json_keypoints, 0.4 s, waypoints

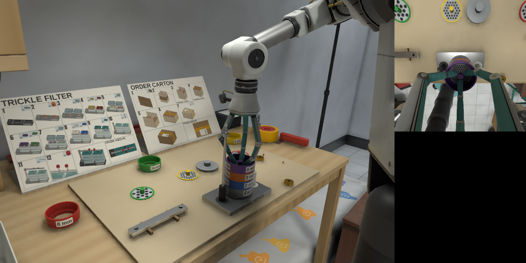R 259 -365 948, 0 0 -100, -90 -43 0, 19, tips 0 -16 199, 14 8 199, -14 8 199. Base. Camera 209 391 1301, 22 -92 -33, -97 -24 2
{"arm": {"points": [259.0, -365.5, 1068.3, 276.4, -356.7, 948.4, 241.3, -373.4, 948.3], "thumb": [0.0, -15.6, 198.7], "index": [14.0, 8.2, 199.3], "middle": [-13.7, 8.0, 199.2]}, "base": [0.0, 0.0, 0.000]}

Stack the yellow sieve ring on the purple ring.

{"arm": {"points": [287.5, -388.0, 1102.7, 316.4, -373.7, 982.8, 258.4, -401.3, 982.7], "thumb": [0.0, -30.9, 199.2], "index": [26.8, 15.6, 199.3], "middle": [-26.8, 15.3, 199.2]}}
